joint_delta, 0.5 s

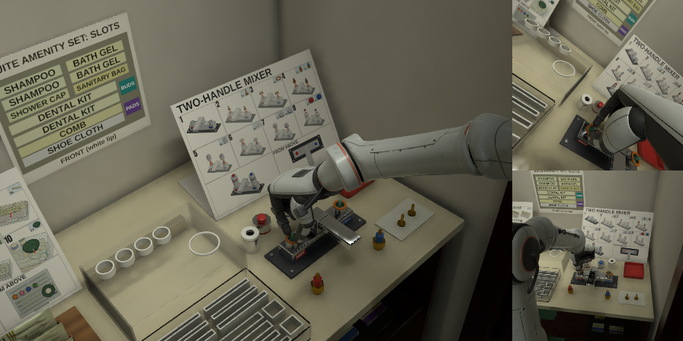R joints 0 4 121 -4 21 -7, 615 26 82, -1 0 -100, 100 1 -1, 4, tips 21 48 177, 22 84 178, 9 62 105, -14 57 94, -30 55 85. Torso joints 408. Base. Camera -11 595 964, 61 -47 -64, -64 -76 -6

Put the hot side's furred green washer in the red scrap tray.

R500497498499506498496t500507499i501492500m500500500r500500500l500500500 B500500500
